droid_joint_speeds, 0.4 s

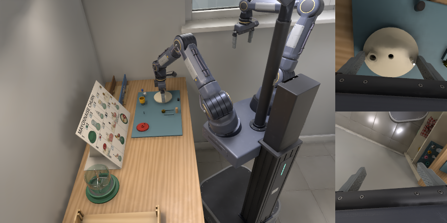R joints 2 4 15 98 -21 83 16, 381 -232 337, 0 0 -100, 0 100 0, 110. L joints -15 59 -32 77 9 48 56, 570 228 40, 0 0 -100, -91 42 0, 110. Torso joints 580. Base. Camera -600 794 1001, 68 -34 -65, -50 -86 -7

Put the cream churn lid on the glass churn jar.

[0.00, 0.00, 0.00, 0.00, 0.00, 0.00, 0.00, 0.00, 0.00, 0.00, 0.00, -0.01, 0.00, 0.01, 0.00, 0.23, 0.000, 0.000, 0.000, 0.000]
